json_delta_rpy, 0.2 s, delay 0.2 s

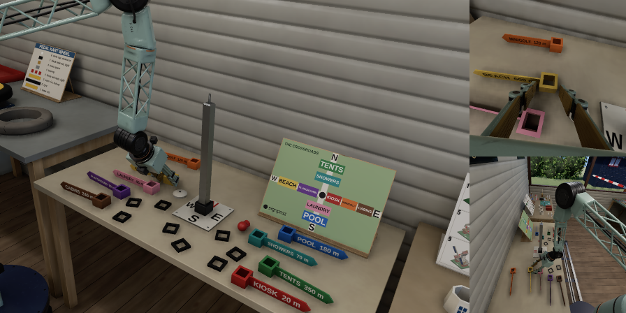R 608 -444 34, 64 9 -76, 13 -99 0, 66. Camera -446 -1372 839, 78 45 -44, 53 -84 8

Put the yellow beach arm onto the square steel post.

{"arm": {"position": {"x": -0.1, "y": -0.1, "z": 0.0}, "rotation": {"roll": 0.1, "pitch": 0.0, "yaw": 0.1}, "grip": 0.19}}
